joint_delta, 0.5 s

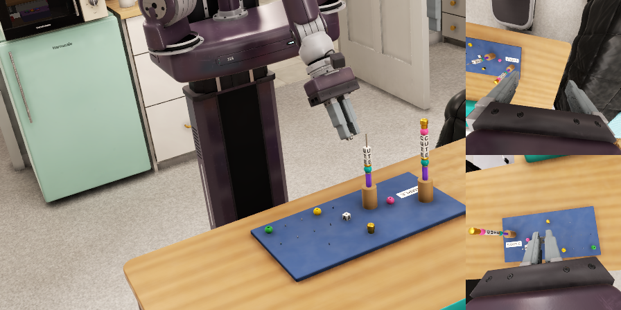R joints -40 28 35 104 -125 22 -21, 426 31 212, 52 3 -85, 6 -100 0, 13. L joints 32 8 21 110 0 41 -32, 343 364 350, 0 0 -100, 0 100 0, 94. Torso joints 785. Base. Camera 1474 -589 778, -85 30 -43, 39 91 -15

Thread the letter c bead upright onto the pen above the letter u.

R464526469497562503470495 L501500500500501500499500 B500500500
